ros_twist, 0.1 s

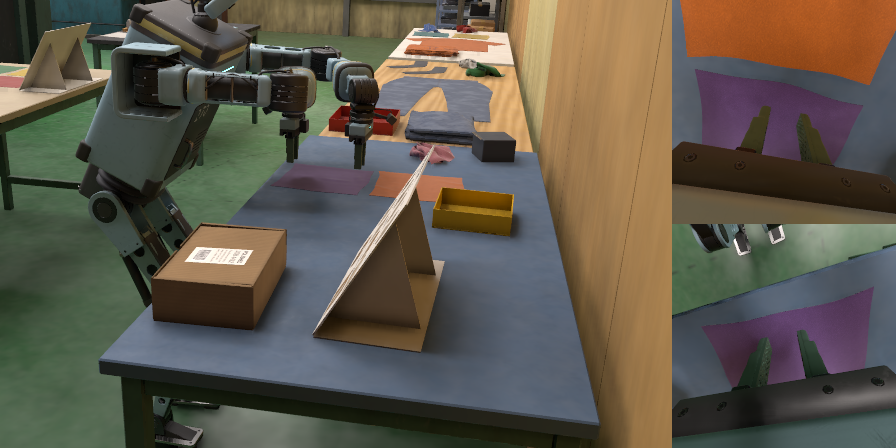R 338 83 57, 0 -1 -100, 6 100 -1, 33. L 540 66 59, 0 0 -100, -7 -100 0, 34. Base. Camera 823 -2098 662, -15 93 -34, 98 17 3

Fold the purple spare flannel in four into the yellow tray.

right_twist: {linear: {x: -0.002, y: 0.010, z: -0.100}, angular: {x: 0.00, y: 0.00, z: 0.00}}
right_gripper: {position: 0.033}
left_twist: {linear: {x: 0.018, y: 0.008, z: -0.100}, angular: {x: 0.00, y: 0.00, z: 0.00}}
left_gripper: {position: 0.034}
cmd_vel: {linear: {x: 0.000, y: 0.000}, angular: {z: 0.00}}
